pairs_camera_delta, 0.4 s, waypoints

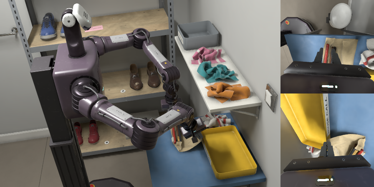R 296 212 1627, 46 49 74, -85 48 21, 2. L 176 138 1804, 9 82 57, 99 -10 -1, 27. Base. Camera 1207, -9 -82 -57

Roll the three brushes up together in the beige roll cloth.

R: position x=+0 y=+0 z=+0 rotation rx=-0.2 ry=+0.0 rz=+0.0 grip=-2 | L: position x=+1 y=+19 z=+20 rotation rx=+0.2 ry=+1.0 rz=+0.8 grip=-6 | base forward=+0 left=-1 turn_left=+0.0
